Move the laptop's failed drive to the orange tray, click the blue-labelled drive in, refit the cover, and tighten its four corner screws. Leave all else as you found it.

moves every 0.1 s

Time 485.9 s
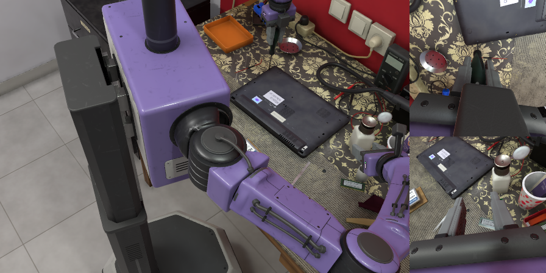C551 R598728430492558581599500510042e556663324 L552733543500600500403500477023e474652558

L495499501500584500500
L495500502500584500500
L496500503500584499500
L497500503500584500500
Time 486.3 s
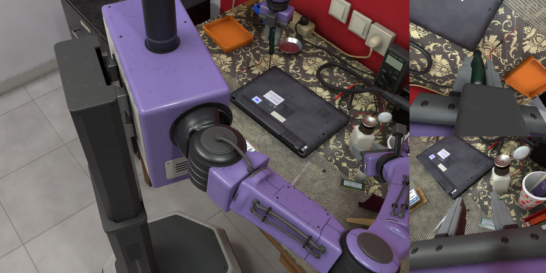C551 R598728430492557581599500510042e556663324 L550733544500600500421500561023e473650558

L498500504500584500500
L498500505500584500500
L500499505499584500500e499499500
L500500505499584500500
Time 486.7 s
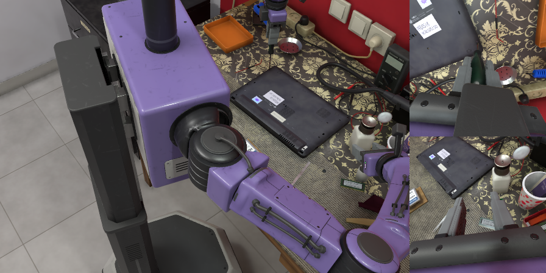C551 R598728430492557581599500510042e556663324 L550733545500600500498500600023e472648558

L502499504500584500500
L503500504500584500500
L504499503500584500500
L504500502500584500500
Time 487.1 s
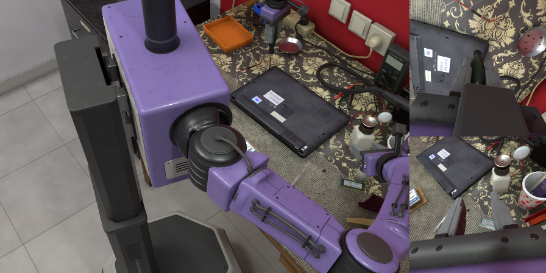C551 R598728430492558581599500510042e556664324 L551733546500600499577501564023e473647558

L504500501500584500500
L505500501500584500500
L505499500500584500500
L505499499499584500500
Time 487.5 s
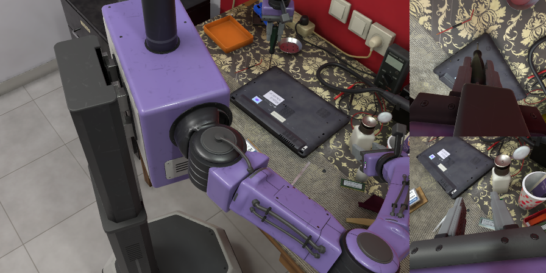C551 R598728430492558581599500510042e556664324 L552733547500600500598500481023e476646557

L504500497499584500500
L503500496500580500500
L502499497500559500500
L501499498500535500500
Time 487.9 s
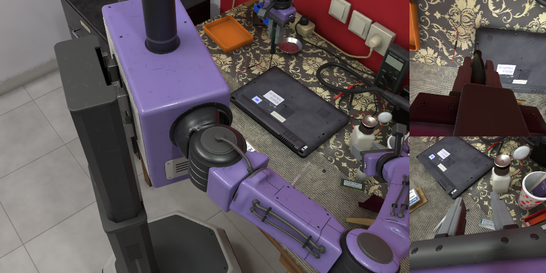C551 R598728430492558581599500510042e556664324 L553733546499600500551500414023e478644556

hold
hold
L500500500500502500500
hold
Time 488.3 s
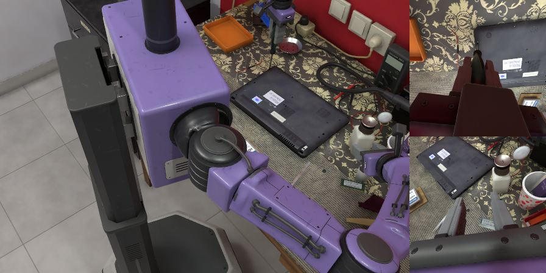C551 R598728430492558581599500510042e556664324 L553733546499600499539500408023e478644556

hold
L499501500
L499501499
L499503499
L500503500500496500500
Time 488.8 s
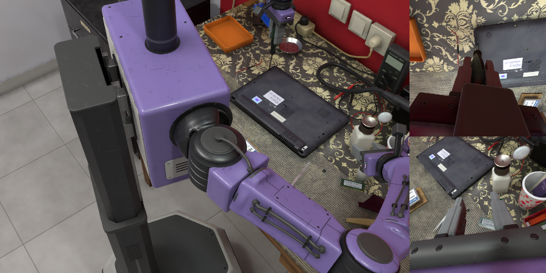C551 R598728430492558581599500510042e556664324 L553734545499600500539500408023e478644556

L499503501500476500500
L498502503500451500500
L497502503500431500500
L496502503500421500500e492509504
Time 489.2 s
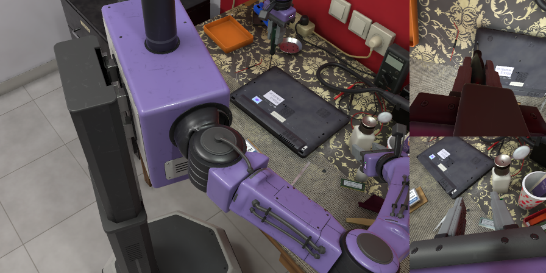C551 R598728430492557581599500510042e556664324 L553734546499600499570500429023e477644556

L496502503500417500500
L495503502500416500500
L495503501500416500500
L495503500500416500500
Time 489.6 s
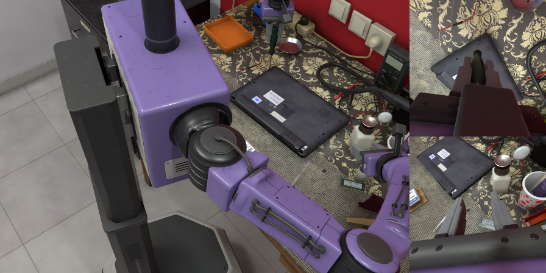C551 R598728430492557581599500510042e556663324 L552734546500600499600500497023e475647557

L495503499500415500500
L495503498500415500500
L496503497500415500500
L497503497500415500500
